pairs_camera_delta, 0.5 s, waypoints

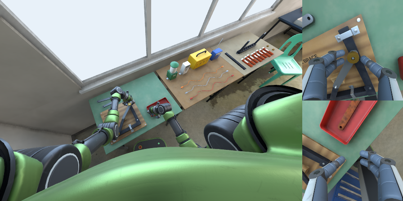R 26 131 902, 0 43 90, 94 30 -15, 35, tips 0 -27 145, 12 25 146, -12 25 146. L -220 34 1016, -6 44 89, 100 2 5, 38, tips 0 28 145, 12 -27 146, -12 -27 146. Base. Camera 1827, 0 -44 -90

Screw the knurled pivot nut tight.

R: position x=+0 y=+0 z=+0 grip=-1 thumb thumb_x=+0 thumb_y=+0 thumb_z=+0 index index_x=+0 index_y=-1 index_z=+0 middle middle_x=+0 middle_y=-1 middle_z=+0 | L: position x=+0 y=+2 z=+1 rotation rx=+0.4 ry=-28.5 rz=-58.0 grip=+1 thumb thumb_x=+0 thumb_y=+0 thumb_z=+0 index index_x=+0 index_y=+0 index_z=+0 middle middle_x=+0 middle_y=+0 middle_z=+0 | base forward=+0 left=+0 turn_left=+0.0
